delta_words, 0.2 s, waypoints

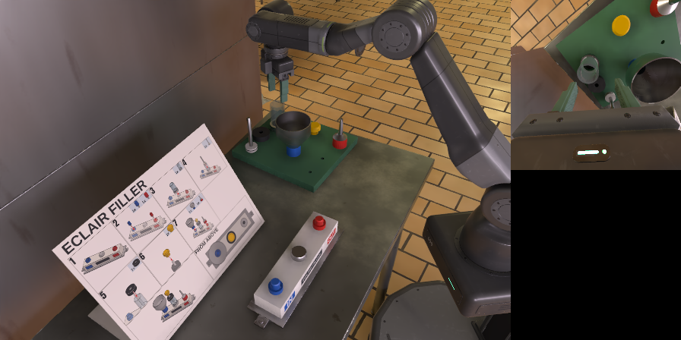R 21 652 1066, -1 100 -1, 44 0 -90, 64. Camera 1668, -5 67 74, 100 7 0

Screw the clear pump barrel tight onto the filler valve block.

R left 3 down 15 away 17 ccw 1
